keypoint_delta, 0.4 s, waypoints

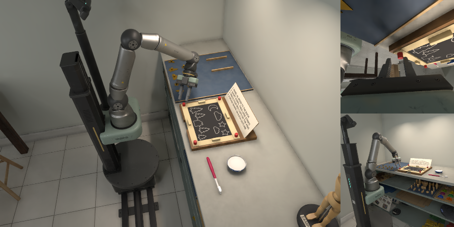R -2 946 1055, -28 72 -64, 90 -4 -43, 32. Base. Camera 1010, -6 71 70, 100 8 0

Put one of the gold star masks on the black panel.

R479472552517545583492538551 B500500500
